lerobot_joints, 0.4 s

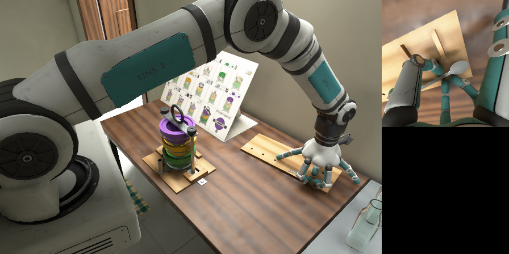R joints 0 66 70 0 45 146, 711 -1 769, 0 0 -100, -83 -56 0, 22, tips 0 -19 133, 112 -36 129, 11 16 133, -11 15 133, -113 -36 129. Torso joints 708. Base. Camera 132 -368 1384, 35 74 -57, 89 -45 -3
{"j1.pos": 0.2, "j2.pos": 65.9, "j3.pos": 69.6, "j4.pos": 0.2, "j5.pos": 44.5, "j6.pos": 145.7, "grip.pos": 14, "thumb_x.pos": 0.0, "thumb_y.pos": -19.1, "thumb_z.pos": 132.7, "index_x.pos": 112.5, "index_y.pos": -36.4, "index_z.pos": 128.9, "middle_x.pos": 11.0, "middle_y.pos": 15.6, "middle_z.pos": 132.6, "ring_x.pos": -10.9, "ring_y.pos": 15.4, "ring_z.pos": 132.7, "little_x.pos": -113.2, "little_y.pos": -36.2, "little_z.pos": 128.7, "t1.pos": 708.1, "forward.pos": 0.0, "left.pos": 0.0, "turn_left.pos": 0.0}

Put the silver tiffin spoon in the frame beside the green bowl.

{"j1.pos": 0.3, "j2.pos": 66.0, "j3.pos": 69.5, "j4.pos": 0.2, "j5.pos": 44.6, "j6.pos": 145.7, "grip.pos": 8, "thumb_x.pos": 0.0, "thumb_y.pos": -14.6, "thumb_z.pos": 132.7, "index_x.pos": 112.2, "index_y.pos": -36.8, "index_z.pos": 128.8, "middle_x.pos": 8.4, "middle_y.pos": 12.1, "middle_z.pos": 132.6, "ring_x.pos": -8.4, "ring_y.pos": 11.8, "ring_z.pos": 132.7, "little_x.pos": -113.2, "little_y.pos": -36.0, "little_z.pos": 128.8, "t1.pos": 708.0, "forward.pos": 0.0, "left.pos": 0.0, "turn_left.pos": 0.0}
